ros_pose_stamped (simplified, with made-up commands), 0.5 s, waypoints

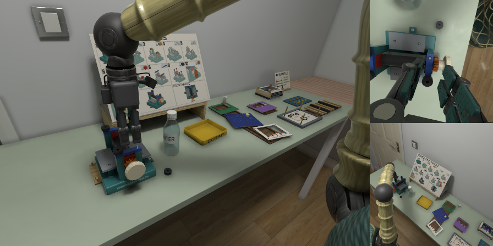R 654 -154 184, -1 0 -100, -66 75 0, 37. Base. Camera 395 201 458, 25 -83 -49, -95 -32 5
pose: {position: {x: 0.6543, y: -0.1541, z: 0.1844}, orientation: {x: 0.350, y: -0.937, z: 0.000, w: 0.003}}
gripper: {position: 0.0371}
base: {forward: 0.0000, left: 0.0000, turn_left: 0.000}

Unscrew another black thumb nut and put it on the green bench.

pose: {position: {x: 0.6797, y: -0.1310, z: 0.1735}, orientation: {x: 0.082, y: -0.997, z: 0.002, w: 0.002}}
base: {forward: -0.0001, left: 0.0000, turn_left: 0.000}
